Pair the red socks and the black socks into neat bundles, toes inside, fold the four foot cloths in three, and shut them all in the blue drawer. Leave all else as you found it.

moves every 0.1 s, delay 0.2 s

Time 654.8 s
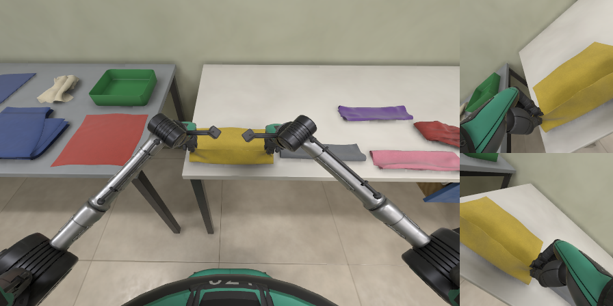C552 R533623350500600497499503600000t515544624i522551626m504544624r487547622l472549609e588589265 L469624351500600497501497400000t513457624i522450626m503453625r487453622l472451609e420593263 E500549

R500505513488500499500 L500505514488500500500
R499507513488500500500 L500506513489500500500
R500508512489500500500 L501508511489500500500
R501509512490500500500 L500509511490500500500
R501510511491500500500t505536479 L500510511491500500500
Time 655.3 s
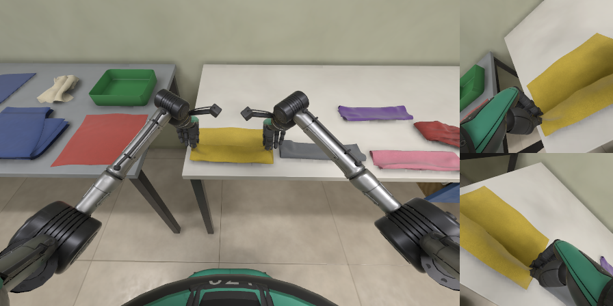C552 R533626357500596474499526596000t515544624i522551626m504544624r487547622l472549609e579585276 L469627357501597474501474403000t513457624i522450626m503453625r487453622l472451609e428588275 E500549

R500511510492500500500 L500510510492500500500
R499510508493500500500 L500510508493500500500
R500508507495500500500 L500508506495500500500
R500504504 L500505503497500500500
L500501501
